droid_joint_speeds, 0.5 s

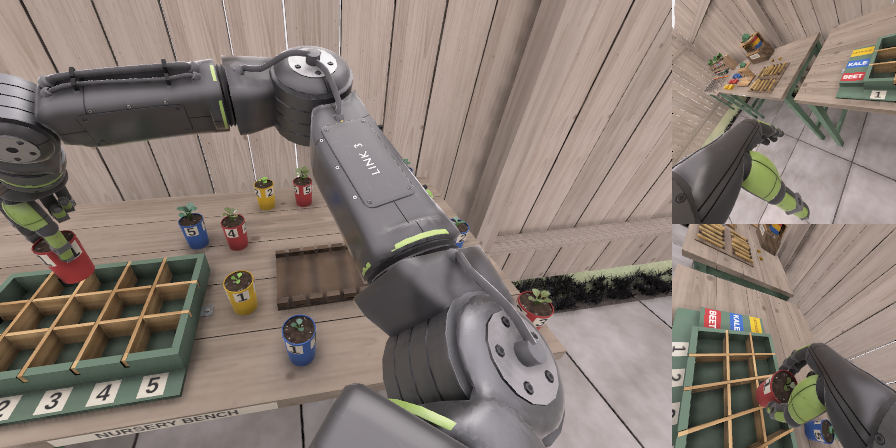R joints 118 33 -108 89 83 -66 57, 587 -139 993, 0 1 -100, 100 4 0, 45, tips 17 18 125, 21 78 126, 4 78 126, -10 40 66, -22 39 60. L joints 117 72 -88 114 82 -87 46, 452 329 1038, 1 -1 -100, -100 -9 0, 96, tips 15 12 123, 21 -106 124, 4 -106 125, -13 -107 122, -28 -104 102. Torso joints 304. Base. Head -59 38. Camera 67 -73 1286, 41 -68 -61, -85 -52 0

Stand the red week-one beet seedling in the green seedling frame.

[-0.16, -0.77, 0.07, -0.75, 0.02, -0.11, 0.18, 0.68, 0.000, 0.000, 0.000, 0.000, 0.000, 0.000, 0.000, 0.000, 0.000, 0.000, 0.000, 0.000, 0.000, 0.000, 0.000, 0.00, 0.00, 0.00, 0.00, 0.00, 0.00, 0.00, 0.00, 0.000, 0.000, 0.000, 0.000, 0.000, 0.000, 0.000, 0.000, 0.000, 0.000, 0.000, 0.000, 0.000, 0.000, 0.000, 0.000, 0.000, 0.000, 0.000, 0.00, 0.00]
